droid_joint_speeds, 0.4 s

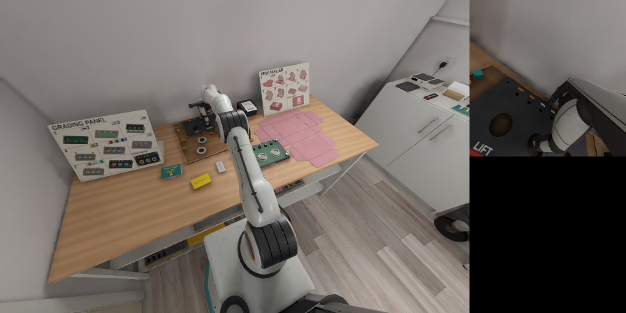R joints 5 63 46 -2 39 -23, 932 -37 31, 2 0 -100, 100 4 2, 56, tips 22 14 177, 22 119 178, 9 62 105, -14 57 94, -30 56 85. Torso joints 471. Base. Camera 13 126 731, 57 -25 -78, -40 -92 0

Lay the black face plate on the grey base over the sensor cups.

[0.00, 0.00, 0.00, 0.00, 0.00, 0.00, 0.65, 0.000, 0.018, 0.000, 0.000, -0.013, 0.002, 0.000, 0.000, 0.000, 0.000, 0.000, 0.000, 0.000, 0.000, 0.000, 0.000, 0.000, 0.000, 0.000]
